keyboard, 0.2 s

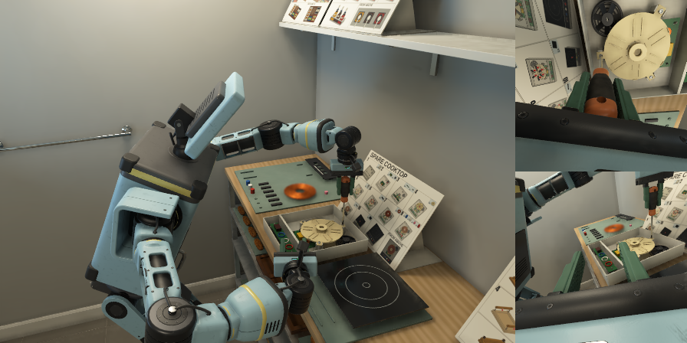R 76 650 917, 4 1 100, 100 -1 -4, 50. L 293 668 1253, 0 100 0, -100 0 6, 33. Base. Camera 855, -2 42 91, 100 4 0

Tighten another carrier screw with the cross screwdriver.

L> a1 e26 x32
